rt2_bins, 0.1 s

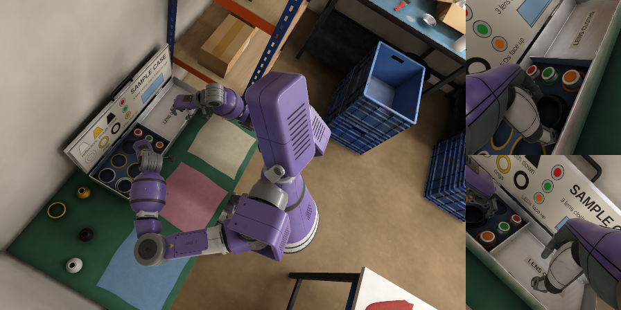R 485 -151 142, 0 0 -100, 98 20 0, 22, tips 15 21 124, 15 73 125, 6 44 74, -10 40 66. L 528 47 46, 0 0 -100, -78 63 0, 39, tips 15 -9 124, 15 -82 125, 6 -44 64, -10 -42 56. Base. Camera 253 411 1175, -3 -45 -89, -87 -42 25

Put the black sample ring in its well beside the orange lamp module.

0 128 128 128 128 128 128 196 128 128 128 128 128 128 128 128 128 128 128 128 128 128 128 128 128 128 143 128 129 128 128 127 128 128 128 128 128 128 128 128 128 128
